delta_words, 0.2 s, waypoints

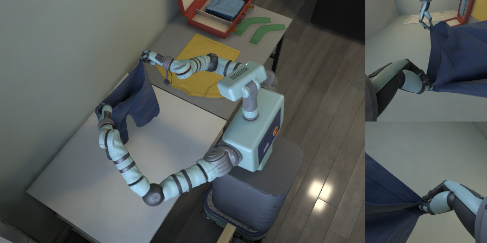R -260 1319 1132, -75 54 37, -48 -84 25, 0, tips 14 36 104, 19 45 106, 2 40 103. L -429 1320 861, -64 56 52, -30 44 -85, 0, tips 12 -34 104, 18 -38 104, 3 -38 105. Base. Camera 1955, -5 86 51, 100 6 0

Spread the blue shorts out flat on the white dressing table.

R right 3 up 3 near 1 tipaway 0t504531482i497474486m502493496 L right 3 up 4 near 2 tipaway 0t505468481i497519488m501511493 B500500500
